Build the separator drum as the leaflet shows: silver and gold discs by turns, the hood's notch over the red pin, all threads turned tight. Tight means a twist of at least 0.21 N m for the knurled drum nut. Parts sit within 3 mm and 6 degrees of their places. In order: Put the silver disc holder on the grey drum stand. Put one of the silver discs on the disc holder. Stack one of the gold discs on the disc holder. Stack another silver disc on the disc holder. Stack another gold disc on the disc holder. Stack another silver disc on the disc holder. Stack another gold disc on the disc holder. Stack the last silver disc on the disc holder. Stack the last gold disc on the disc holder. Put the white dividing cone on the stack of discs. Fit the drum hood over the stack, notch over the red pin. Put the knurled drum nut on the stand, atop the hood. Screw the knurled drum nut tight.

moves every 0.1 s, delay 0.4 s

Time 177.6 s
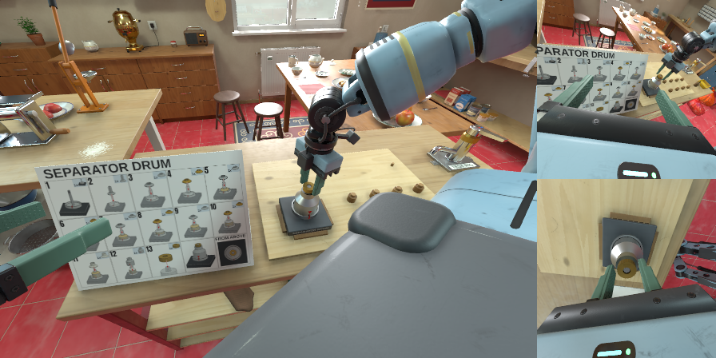C543 R528597343499600499566500425041e588499321 L440547285533537587594488469110e373558187 E462544

R500500500501447500500
R500500500501447500500
R500500499501447501500
R500500499501447501500
R500500500501447500500
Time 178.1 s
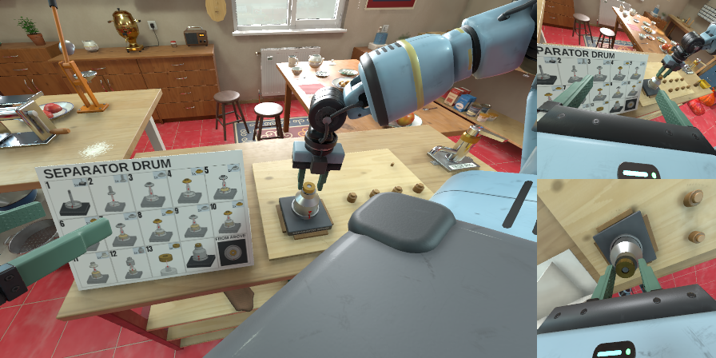C543 R528597343499600499599501514041e593506323 L440547285533537587594488469110e373558187 E462544

R500500500501447500500
R500500500500448500500
R500501500500447501500
R500500500501447501500
R500500500501447501500
